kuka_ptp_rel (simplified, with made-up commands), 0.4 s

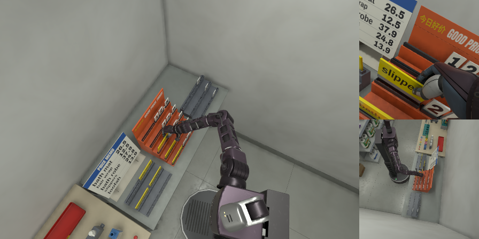R joints 26 70 -66 81 29 -9 73, 463 -404 189, 17 24 -96, 96 -25 11, 1, tips 12 33 104, 19 46 105, 5 46 105, -8 37 47, -18 35 43. Torso joints 874. Base. Camera 240 72 1483, 11 -43 -90, -97 -24 -1

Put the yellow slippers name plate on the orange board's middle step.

PTP_REL {A1 -0.61, A2 -1.43, A3 0.21, A4 -2.21, A5 -0.44, A6 1.12, A7 -0.27}
GRIP(0.0)
